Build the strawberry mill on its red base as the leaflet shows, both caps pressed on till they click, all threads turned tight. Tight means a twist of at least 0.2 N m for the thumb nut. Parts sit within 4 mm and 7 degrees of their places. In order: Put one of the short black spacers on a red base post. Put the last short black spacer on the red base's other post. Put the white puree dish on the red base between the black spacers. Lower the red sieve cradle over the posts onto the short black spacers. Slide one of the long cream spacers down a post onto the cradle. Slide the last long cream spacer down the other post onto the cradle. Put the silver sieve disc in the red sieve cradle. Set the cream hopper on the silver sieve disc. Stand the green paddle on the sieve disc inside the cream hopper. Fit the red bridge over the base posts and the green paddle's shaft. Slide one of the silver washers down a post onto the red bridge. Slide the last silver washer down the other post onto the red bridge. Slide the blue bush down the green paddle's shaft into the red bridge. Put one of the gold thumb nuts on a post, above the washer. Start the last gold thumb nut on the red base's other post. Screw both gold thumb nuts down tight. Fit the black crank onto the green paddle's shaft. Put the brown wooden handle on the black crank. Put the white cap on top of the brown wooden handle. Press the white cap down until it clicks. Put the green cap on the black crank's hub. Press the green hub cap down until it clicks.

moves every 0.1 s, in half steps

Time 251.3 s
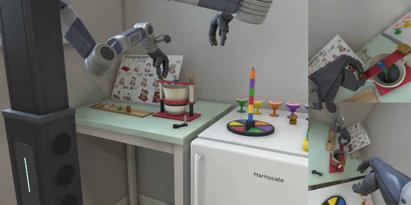C513 R563508541500600499463500593043t515519625i523576626m506577626r490540566l479539560e564480444 L507545581500600500445500416019t515471624i524439626m507437625r490457556l478459551e452518497

R442540543502464499500t500502500m500496500e494516554
R442542543502464499500t500506499i500494499m500495499r500500499l500500499e491518558
R443544541500464500500t500500499i500499500m500499500r500501500l500499500e488520559
R445546540500464500500t499500500r500500501e485518558
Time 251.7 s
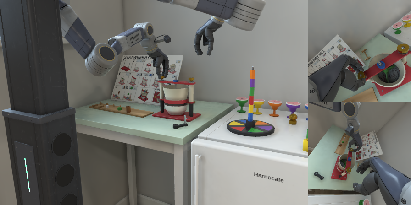C513 R551518550500600500438500579036t515521624i523572625m506573625r490540566l479539559e563484456 L507545581500600500445500416019t515471624i524439626m507437625r490457556l478459551e452518497

R445548540500464500500t500498500m500501500r500500501e482514561
R451552538500466500500i500501500e479516559
R457556533502468499500e477516555
R468552522502474499500
